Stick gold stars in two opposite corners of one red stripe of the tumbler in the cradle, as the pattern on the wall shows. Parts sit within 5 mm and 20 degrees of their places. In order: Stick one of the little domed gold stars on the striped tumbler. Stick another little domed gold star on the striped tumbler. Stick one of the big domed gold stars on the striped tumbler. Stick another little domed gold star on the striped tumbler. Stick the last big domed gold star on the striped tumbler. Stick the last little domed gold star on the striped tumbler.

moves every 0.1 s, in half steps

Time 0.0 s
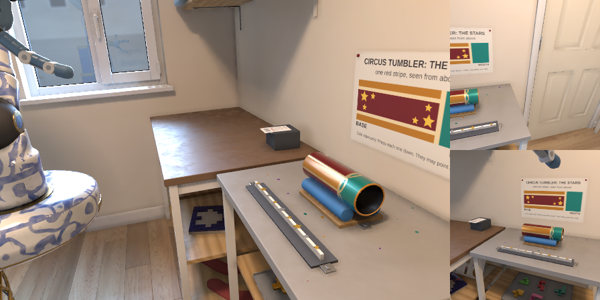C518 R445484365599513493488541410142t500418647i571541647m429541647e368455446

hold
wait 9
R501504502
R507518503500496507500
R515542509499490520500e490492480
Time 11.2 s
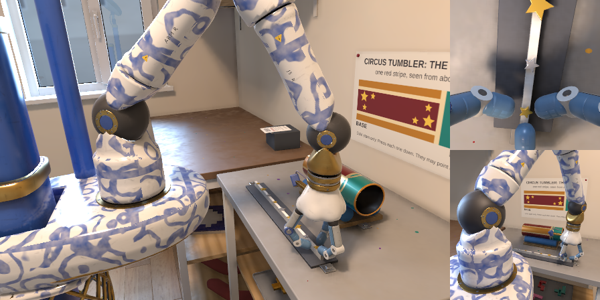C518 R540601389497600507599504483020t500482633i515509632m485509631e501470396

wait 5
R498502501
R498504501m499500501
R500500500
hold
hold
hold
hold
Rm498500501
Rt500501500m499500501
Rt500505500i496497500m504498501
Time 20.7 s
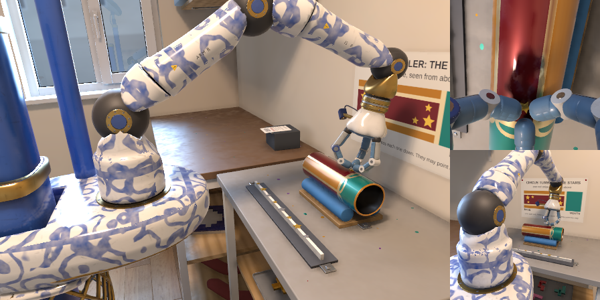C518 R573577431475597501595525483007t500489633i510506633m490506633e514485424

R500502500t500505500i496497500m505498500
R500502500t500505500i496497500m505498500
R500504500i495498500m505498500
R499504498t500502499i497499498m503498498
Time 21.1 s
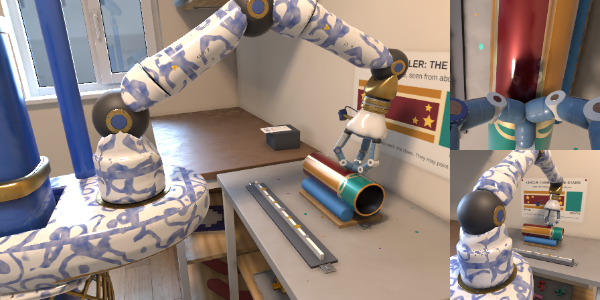C518 R573577431475597501595525483000t500493634i507504634m493504634e514485424

R500500500t500504498i496498497m504497497
Rt500506496i493496495m507496495
Rt500507495i491495493m509494493
hold
Rt500507495
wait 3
Rt500504498i497498498m504497497
R500498500t500503498
R500494500
R500492500i497498497
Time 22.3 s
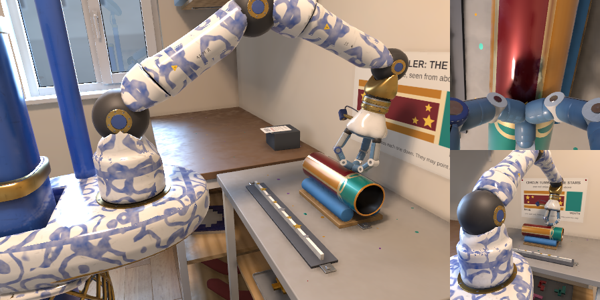C518 R573577431475597501595525483000t500493634i506504633m493504634e514485424

hold
hold
R499496498
R492484495501500490500t500501498i498499498m503498497
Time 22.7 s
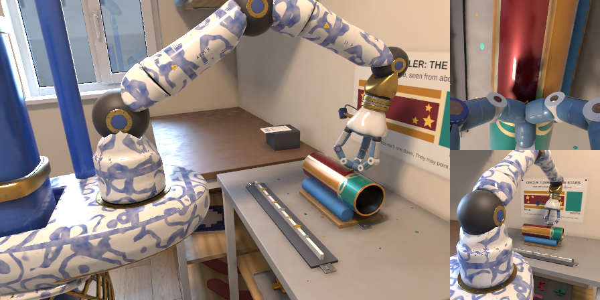C518 R573576431475597501595525483000t500493634i507504633m493504634e514485424

R483472492503500479500t500495499i503502499m498501498
R467474490505500463500t500489500i508505500m493504499
R456484488505502452500t500489501i509506500m491504500
R451492486505502445500t500493500
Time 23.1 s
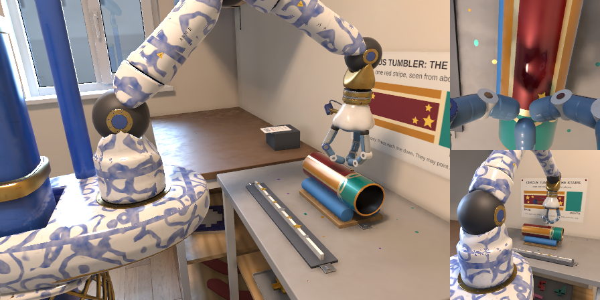C518 R568572429499600504598501482014t500484633i512508633m488507632e499467422

R450500485505502445500i504502500m496502500
R441508483504500447500
R430516481502500458500i500499500m500501500
R418526476500500488500
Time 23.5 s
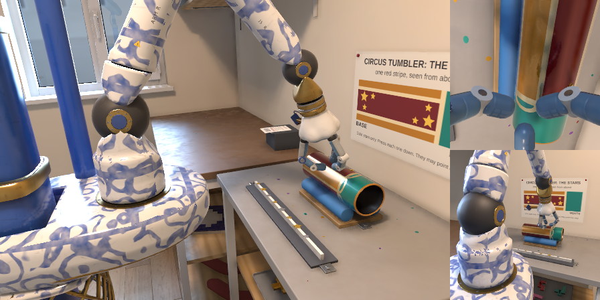C518 R557573426536593506592466481021t500482633i516510633m484509632e480454417

R414538474498498523500
R420550475498496542500
R428562477500496545500
R443574482502496539500
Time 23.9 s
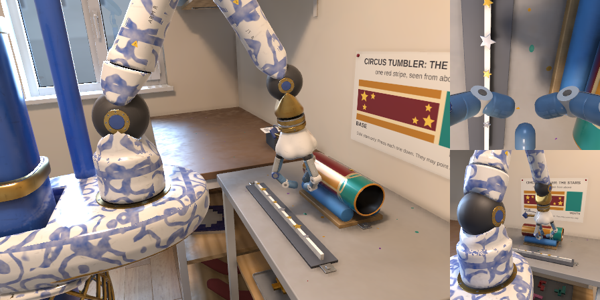C518 R539584421515599506598486483021t500482633i516509633m484509633e482455415

R458580487502496532500
R473570491501498523500
R488552496501498513500
R496526500
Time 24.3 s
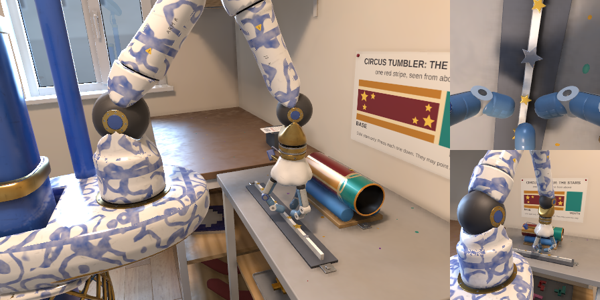C518 R532598419497600508599504486021t500482633i516509633m484509633e496464413

R499508498
R499500498
hold
R501500502498502501500
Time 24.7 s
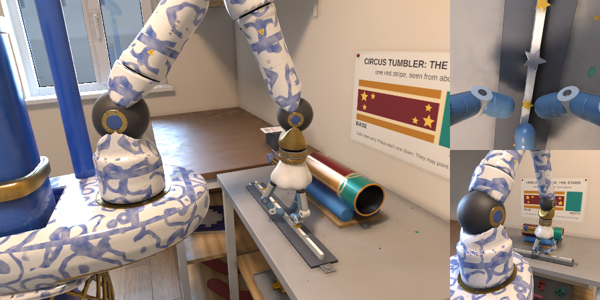C518 R532599419497600508599504486021t500482633i516509633m484509633e497464413

R501504502
R502508503499504498500
R501508502
R501506502500502500500
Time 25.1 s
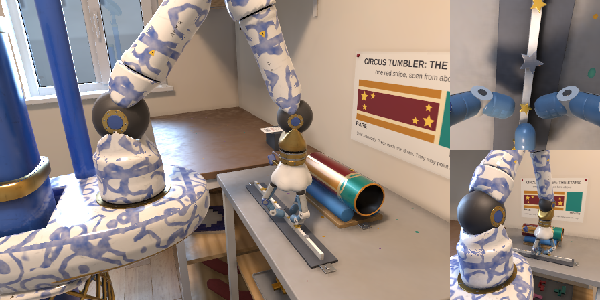C518 R532601419498600507599503483021t500482633i516509633m484509633e497465414

R500506500
R500506500
R500500500
hold
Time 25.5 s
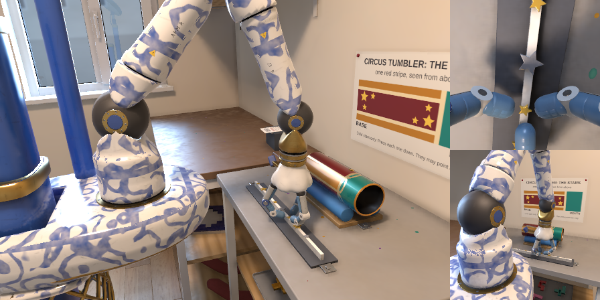C518 R532601419497600507598504483020t500482633i516509633m485509632e498466414

Rm499500501
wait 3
Rt500501500i499499500m500500501
Rt500505500i496497500m504498500
Rt500505500
Rt500505500i496498500m504497500
Rt500505500i495498500m504497500
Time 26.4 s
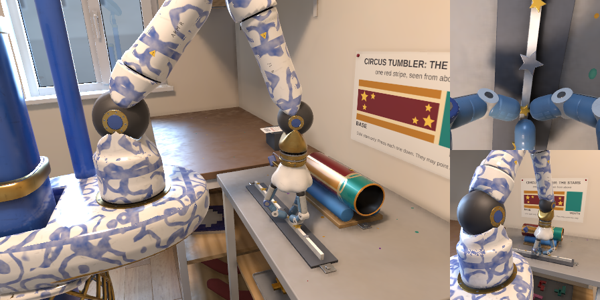C518 R532601419497600507598504483010t500487633i512506633m489507632e498466414

Rt500505500i495498500m504498500
Rt500500499i496497500m504498500
Rt500499499i500499500m504498500
Rt500503498i497498498m502499499
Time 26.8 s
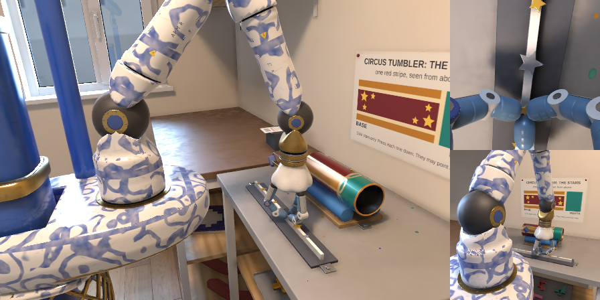C518 R532601419497600507598504483006t500488633i510505634m492505633e498466414

hold
hold
R500500500t500503499m501499498
Ri497498497
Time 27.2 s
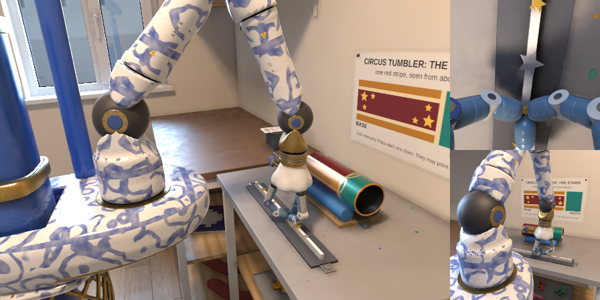C518 R532601419497600507598504483006t500489633i509506634m491505633e498466414

hold
hold
R501478502500500496500
R504452502500500488500
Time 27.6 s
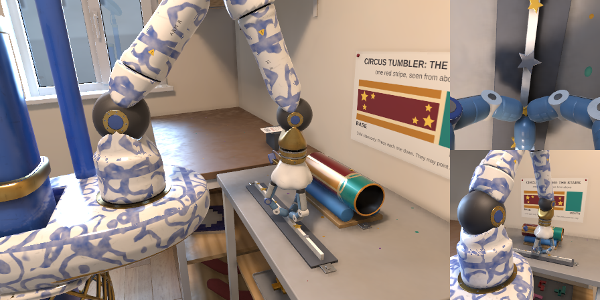C518 R533598419500600507599502483006t500489634i509506633m491505632e497464414

R512430507500502474500
R522422512503502460500
R537422521503502453500
R551428527503502453500
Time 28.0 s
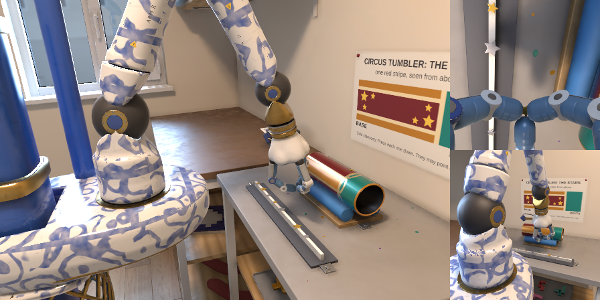C518 R539582423528596508595473482006t500489634i509506633m491505632e480454413

R568438535502502463500
R583448540505500478500
R592470543507496500500
R590492540511494517500
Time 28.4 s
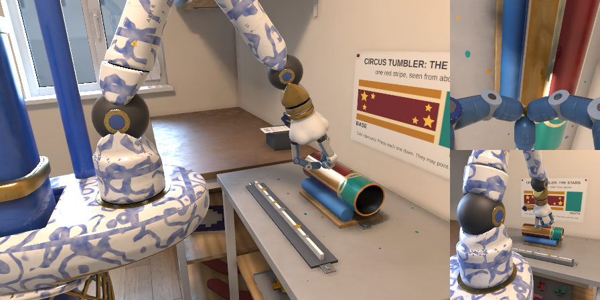C518 R557573431537592512592466481006t500489634i509506633m491505632e478454416

R571512528509494518500
R541522516506496510500
R517518508
R506506501500500500500
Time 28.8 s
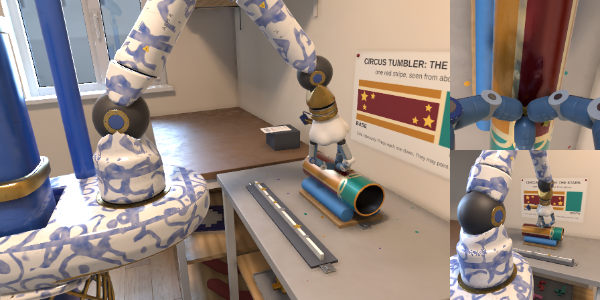C518 R565576434530594516595473482006t500489634i509506633m491505632e490460416

hold
hold
R500502500
R502504499
R504508500
